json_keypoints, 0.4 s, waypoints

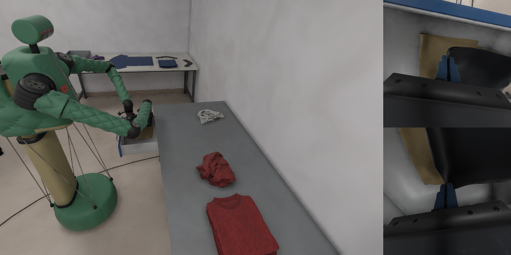R 644 269 752, 0 0 -100, 6 100 0, 3. L 481 275 751, 0 0 -100, 6 100 0, 4. Base. Camera 654 -1284 1814, 21 78 -58, 97 -22 5
{"right": {"points": [644.7, 269.0, 871.5, 643.5, 257.9, 751.5, 644.9, 280.8, 751.6]}, "left": {"points": [481.7, 275.4, 871.3, 482.0, 287.3, 751.2, 480.6, 263.5, 751.3]}, "base": [0.0, 0.0, 0.000]}

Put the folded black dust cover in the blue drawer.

{"right": {"points": [643.9, 221.8, 816.3, 642.5, 209.6, 696.3, 644.0, 234.2, 696.3]}, "left": {"points": [480.5, 227.9, 816.5, 481.0, 237.5, 696.5, 479.9, 217.6, 696.5]}, "base": [-0.1, 0.0, 0.000]}
